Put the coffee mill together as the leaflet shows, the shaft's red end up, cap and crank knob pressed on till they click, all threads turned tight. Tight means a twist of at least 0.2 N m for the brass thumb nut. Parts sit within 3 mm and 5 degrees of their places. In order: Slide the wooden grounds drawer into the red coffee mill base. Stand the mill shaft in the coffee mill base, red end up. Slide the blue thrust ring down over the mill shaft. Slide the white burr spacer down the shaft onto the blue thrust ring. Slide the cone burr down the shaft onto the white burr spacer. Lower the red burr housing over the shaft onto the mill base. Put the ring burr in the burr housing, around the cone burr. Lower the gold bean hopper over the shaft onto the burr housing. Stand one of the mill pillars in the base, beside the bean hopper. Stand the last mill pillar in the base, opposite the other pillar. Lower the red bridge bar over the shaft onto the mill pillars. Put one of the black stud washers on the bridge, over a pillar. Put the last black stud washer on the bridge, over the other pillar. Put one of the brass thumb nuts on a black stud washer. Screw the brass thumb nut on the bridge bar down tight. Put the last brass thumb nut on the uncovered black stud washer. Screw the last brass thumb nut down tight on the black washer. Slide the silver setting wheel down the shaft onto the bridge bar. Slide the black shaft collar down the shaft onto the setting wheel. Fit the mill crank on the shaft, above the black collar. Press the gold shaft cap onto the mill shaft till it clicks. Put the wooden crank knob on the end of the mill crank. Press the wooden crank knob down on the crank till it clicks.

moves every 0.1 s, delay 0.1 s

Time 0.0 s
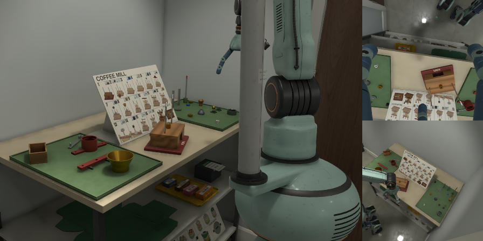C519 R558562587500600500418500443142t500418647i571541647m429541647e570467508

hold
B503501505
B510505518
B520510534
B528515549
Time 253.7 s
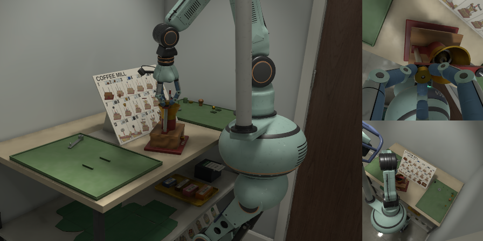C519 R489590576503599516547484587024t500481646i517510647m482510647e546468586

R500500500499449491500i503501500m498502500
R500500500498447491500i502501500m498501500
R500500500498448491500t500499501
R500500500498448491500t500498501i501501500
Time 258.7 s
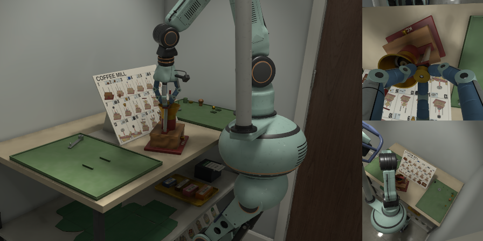C519 R489591576503599517403507478021t500481646i515509645m484509647e546468586

R501500500502552509500
R501500500502553509500
R500500500502553509500
R500500500502552509500
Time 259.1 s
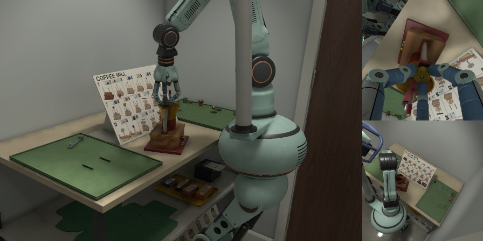C519 R490591576503599516422492562021t500482646i515510645m484509647e546468586

R500500500502552510500
R500500500502552509500
R500500500502553509500i494494497m510490494
R500500500503553509500
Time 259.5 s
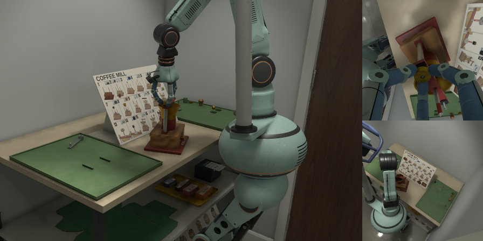C519 R490591576503599516482485597021t500482646i516510646m484510647e546468586

R500500500503552509500
R499500500502548508500
R499500500501530505500
hold
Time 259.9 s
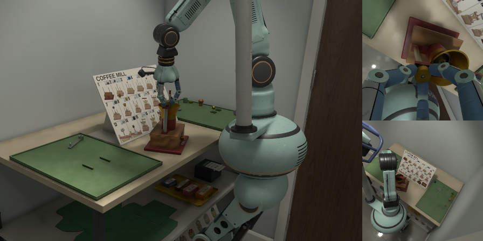C519 R490590576503599516553484583021t500482646i516510646m484510647e546468586

hold
hold
R500501500500497500500t500504498i496497498m505494497
R500501500500491499500t500499500i500499500m501500500
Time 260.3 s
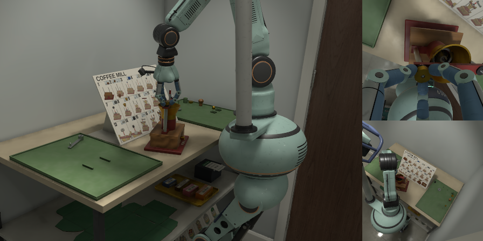C519 R490590576503599516556485581021t500482646i516510646m484510647e546468586

R499500500500474496500t500498500i502501500m498501500
R499501500499457492500t500496500i504502500m496502500
R500501500499449491500
R500500500498447491500
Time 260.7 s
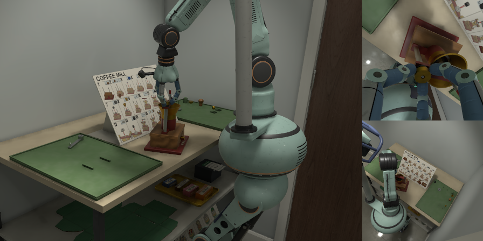C519 R489591576503599517512483598028t500479646i519512647m481511647e546468585

R500499500498447491500m498501500
R500500500498448491500t500499501i501500500
R500500500498448491500
R500500500499447491500t500499501
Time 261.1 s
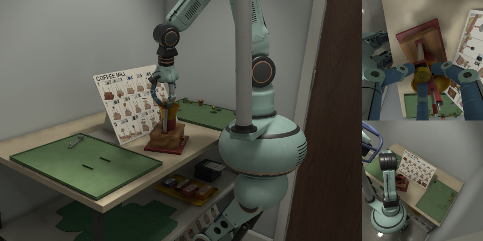C519 R489591576503599517435489576032t500477646i520513647m479512647e546468586

R500500500499447491500i501500500
R500500500498448491500t500499500
R500500500498448490500
R500500501499448491500
